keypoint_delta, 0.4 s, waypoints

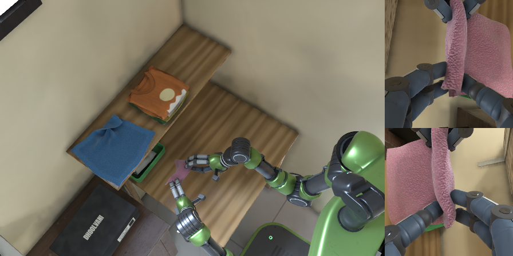R -70 1477 555, -96 29 3, -28 -94 20, 7, tips 0 -14 146, 12 9 148, -12 11 147. L -123 1476 480, -35 29 89, 28 94 -20, 6, tips 0 17 145, 12 -7 148, -12 -6 147. Base. Camera 2493, -4 90 44, 100 4 0

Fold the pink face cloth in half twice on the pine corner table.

R500500500498494502502507499t500515493i500486494m500489495 L500501500498493501501504499t500486495i500512494m500512494 B500500500
